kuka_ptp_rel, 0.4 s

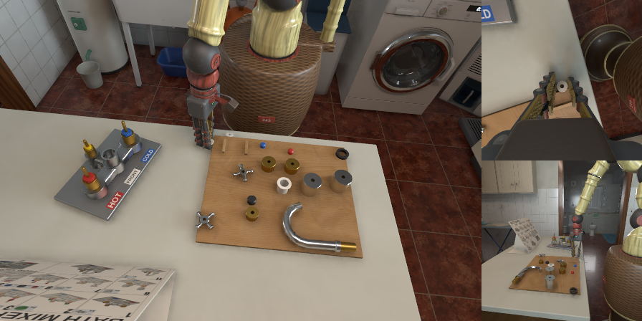R joints 29 2 44 112 1 22 81, 376 -190 21, 0 0 -100, -94 35 0, 26. Torso joints 205. Camera 952 -96 686, -60 1 -80, -5 100 5

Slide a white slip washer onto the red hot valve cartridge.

PTP_REL {A1 -0.01, A2 -0.38, A3 -0.34, A4 0.17, A5 -0.02, A6 0.55, A7 0.03}
GRIP(21.8)
